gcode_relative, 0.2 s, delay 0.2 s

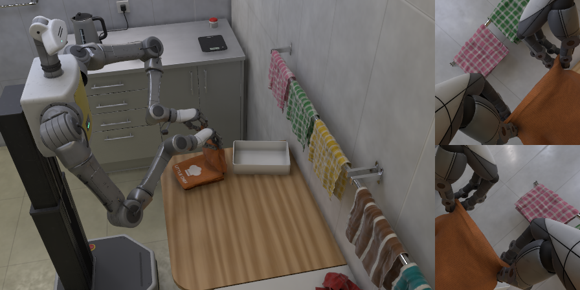R 627 26 212, 55 14 -82, 66 53 53, 1, tips 17 40 135, 26 57 137, 10 57 138, -11 51 131. L 589 163 213, 55 15 -82, -84 12 -53, 4, tips 17 -40 134, 19 -61 136, 7 -60 137, -11 -51 131. Base. Camera 409 -1407 1400, 12 76 -63, 98 -18 -3

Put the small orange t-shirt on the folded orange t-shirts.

T1 G91 G1 X-9.6 Y-3.4 Z-9.9 A0.0 B0.0 C0.0 S0.0
T2 G91 G1 X-9.6 Y-2.4 Z-9.2 A0.0 B0.0 C0.0 S0.0
